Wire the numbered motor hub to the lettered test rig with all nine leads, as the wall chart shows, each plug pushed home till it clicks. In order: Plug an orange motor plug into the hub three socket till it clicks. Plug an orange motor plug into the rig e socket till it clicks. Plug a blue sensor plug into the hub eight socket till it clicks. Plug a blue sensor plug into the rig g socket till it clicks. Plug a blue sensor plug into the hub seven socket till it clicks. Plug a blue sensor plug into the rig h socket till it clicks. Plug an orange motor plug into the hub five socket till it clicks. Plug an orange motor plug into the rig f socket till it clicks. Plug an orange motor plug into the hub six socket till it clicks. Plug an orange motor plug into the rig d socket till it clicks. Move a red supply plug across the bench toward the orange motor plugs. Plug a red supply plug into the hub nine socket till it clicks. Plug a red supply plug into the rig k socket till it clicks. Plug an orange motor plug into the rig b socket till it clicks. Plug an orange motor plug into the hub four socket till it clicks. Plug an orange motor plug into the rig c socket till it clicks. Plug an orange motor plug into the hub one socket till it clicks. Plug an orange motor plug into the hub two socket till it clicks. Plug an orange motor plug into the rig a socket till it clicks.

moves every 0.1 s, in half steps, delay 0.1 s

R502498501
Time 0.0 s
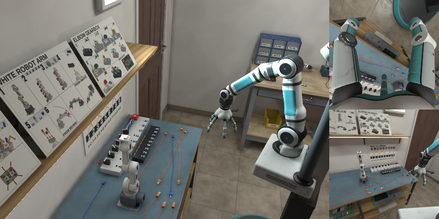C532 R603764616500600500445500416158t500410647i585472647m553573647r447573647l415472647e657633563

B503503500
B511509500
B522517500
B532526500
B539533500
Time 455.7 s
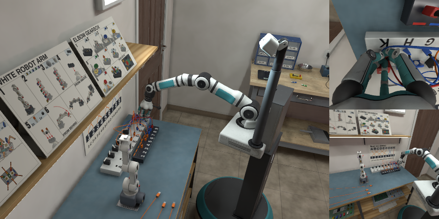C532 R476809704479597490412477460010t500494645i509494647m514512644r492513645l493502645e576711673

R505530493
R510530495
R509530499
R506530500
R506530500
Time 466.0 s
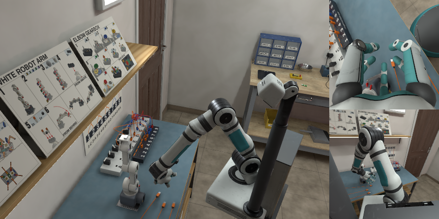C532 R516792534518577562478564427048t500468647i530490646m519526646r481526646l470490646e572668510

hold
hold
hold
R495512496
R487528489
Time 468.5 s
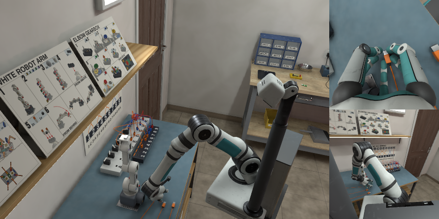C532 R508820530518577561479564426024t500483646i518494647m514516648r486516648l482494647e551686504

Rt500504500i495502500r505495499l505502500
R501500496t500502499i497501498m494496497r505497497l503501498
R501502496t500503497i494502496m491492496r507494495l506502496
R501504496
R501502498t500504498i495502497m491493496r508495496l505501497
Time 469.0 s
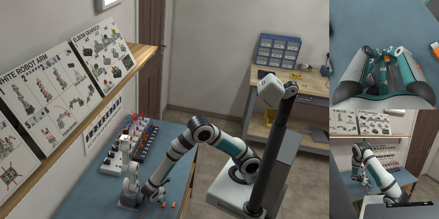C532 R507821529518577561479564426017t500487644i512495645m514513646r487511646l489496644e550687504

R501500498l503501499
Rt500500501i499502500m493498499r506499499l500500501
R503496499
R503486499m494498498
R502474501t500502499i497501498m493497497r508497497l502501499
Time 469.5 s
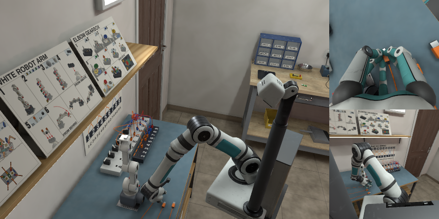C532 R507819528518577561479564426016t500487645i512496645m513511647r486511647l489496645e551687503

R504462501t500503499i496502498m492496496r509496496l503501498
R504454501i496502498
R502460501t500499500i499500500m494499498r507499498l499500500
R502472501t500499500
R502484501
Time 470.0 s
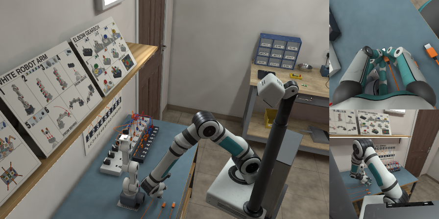C532 R507810528518577561479564426016t500487645i511496645m513511646r486511647l489497644e556681505

hold
Rt500503499i496501498m492496496r509496496l503501499
hold
R503496503
R509488514t500499500i500500499m494500498r507499497l499499500
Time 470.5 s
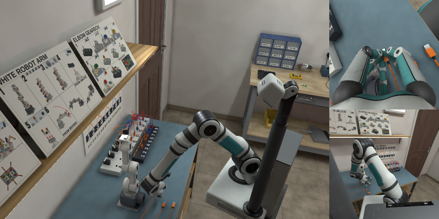C532 R507810528518577561479564426014t500488645i511496645m513510646r486511647l490497644e556681505

R516476525t500499500
R523464541
R530456557499502502500
R535448571497504501500t500503499i496501498m492496496r508496496l503501498
R538442579496504500500
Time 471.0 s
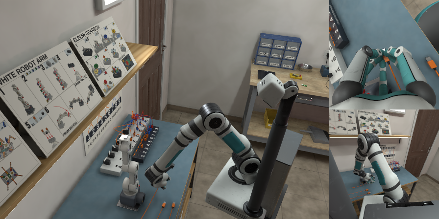C532 R513800541519578560477563426016t500487645i511496644m514511646r487511646l489496644e565672513

R540440584495504502500l503501499
R541440587497506503500t500499500i500501500m494500498r506499498l499499501
R541442589496508505500l499499501
R541442589496508505500
R543444589496510505500
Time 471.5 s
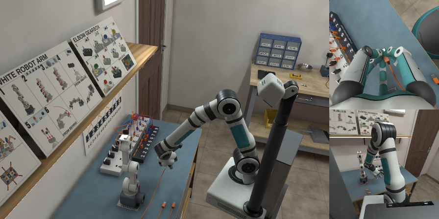C532 R524785565519581555471558424016t500487645i511497644m514511646r487511646l489496644e584661523

R543444589494512504500t500503499i496501499m492496497r508496497l503501499
R543444589493512506500i496501498
R543446589495512507500r508496496
R544446590495514509500t500499500i500500499m494499498r507498498l499499500
R543446589495516509500t500499500
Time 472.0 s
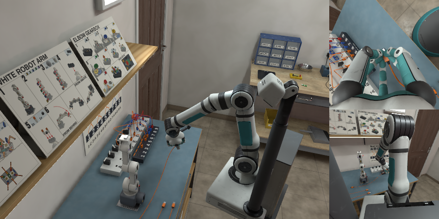C532 R535770589520586547458550425015t500488645i511497644m513510646r487511646l490497644e599657527

R542446591494518510500
R539446592492520514500
R533446592491522518500t500503499i497501499m492497497r508496496l503501499
R524448589489524522500
R510456575491524524500
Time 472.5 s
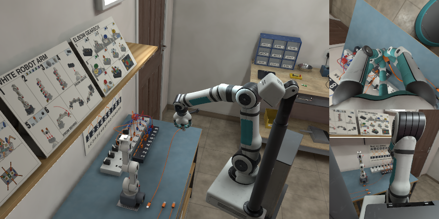C532 R544755616513593534435533432015t500488645i511496644m513510646r487511646l490497644e605656530

R496466561491526524500t500499500i500500501m494500498r506499498l499500500
R479476543490526526500t500499500i501500500
R465484529490526526500i500500499
R453490516490524526500t500502500i498501499m492498497r508497497l502500500
R442496505490524526500t500503499i496501498m492496496r509496496l503501499
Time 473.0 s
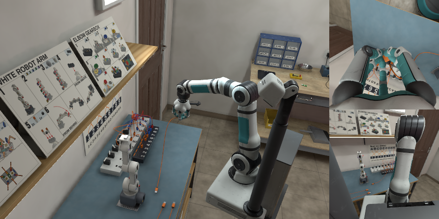C532 R536750624498597524416512446016t500487645i511496644m514511646r487511647l489497644e602658537

R435502496488526525500
R427506489485526527500t500500499i500501500m494499498r506498498l499500500
R421510482485524527500t500499500i501500500l499499500
R417512476486524525500i501500500
R410516472484526524500i499500500
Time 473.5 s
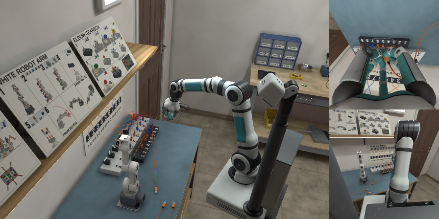C532 R515753621480597514406485469016t500487645i511496644m514511646r486511647l489497644e595661542

R405520468482524525500t500503499i496501499m492497497r509496496l503501499
R404522465482524525500
R405524463482524523500i497501498
R404526461482522523500t500499500i500500499m494500498r506499498l499499500
R406530459485522522500
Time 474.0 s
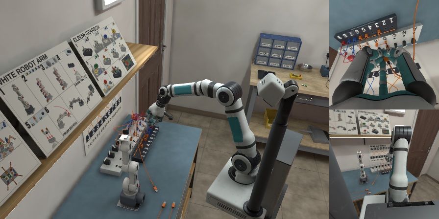C532 R484760610461592504408461497016t500487645i511496644m513510646r487511647l490497644e584666547

R409536458486522520500
R410540456484522519500t500501500
R414546456484522519500t500503499i497501499m492497497r509496496l503501499
R420556458485520518500
R427568461487518516500
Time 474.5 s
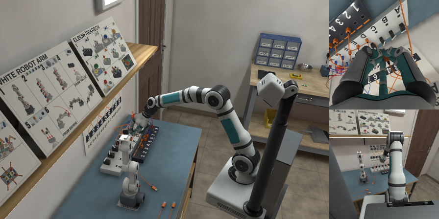C532 R460774598447585501417448522015t500488645i510496644m513510646r487511646l490497644e572673549

R438578465488518515500t500499500i501500500m494500498r506499498l499500500
R458590475492514510500t500499500
R475596486495508507500
R490588492499504504500t500502499i498501499m492498497r508497497l501500500
R499572497t500503499i496501499m492496497r508496496l503501499
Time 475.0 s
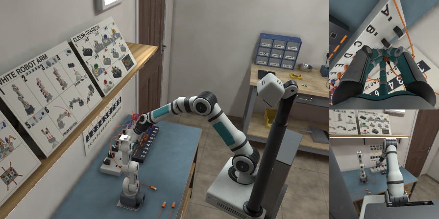C532 R451796594442582502423445533016t500487645i511496644m514511646r487511647l489497644e559684552

R504552500
R506536500500500500500t500500501i500500501m494500498r506498498l499500500
R504518501t500499500i501500500m494500498
hold
Rt500501499i500500499
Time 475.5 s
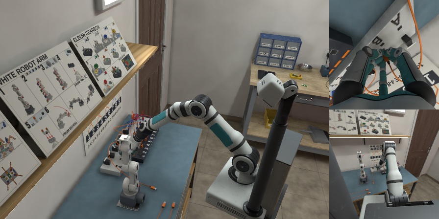C532 R451805594442582502423445533016t500486645i511496645m514511646r486511647l489497644e556688554

Rt500503499i497501498m492496497r509496496l503501499
Rt500503499m492496496
hold
Rt500499500i500500501m494500498r506499498l499499501
hold
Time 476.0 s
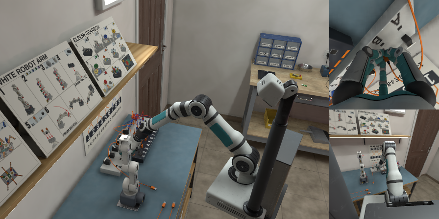C532 R451804594442582502423445533015t500487645i511496644m513510646r487511646l490497644e556688554

R504498500500502500500
R503502497500506500500t500501500i500500499
R503506493499512502500t500503498i497501497m492497496r508496496l503501498
R502510490500516500500i497501498
R502510490500518500500
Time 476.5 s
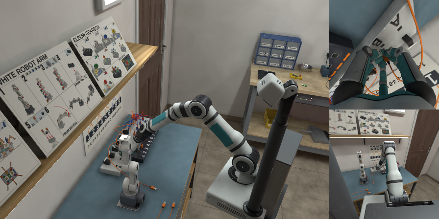C532 R451806592443582506426445539015t500487645i510496644m513510646r487511646l490497644e555688552

R502508490500514500500t500500501i500500501m494500499r506499498l499500501
R504504495500510500500t500500501
R500502500
R497504503
R496504505t500503498i497501498m491496496r508496496l503501498
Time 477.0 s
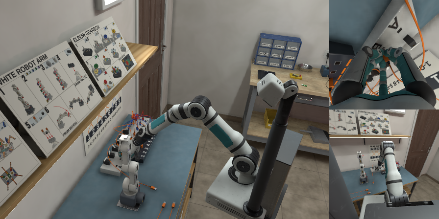C532 R450808592443582511429445544016t500487646i511496645m514511646r487511646l489497645e554689551

R498502506
R498502506
R498502506t500499500i501500500m494500498r506499498l499499500
R498502506t500499500
R499502504
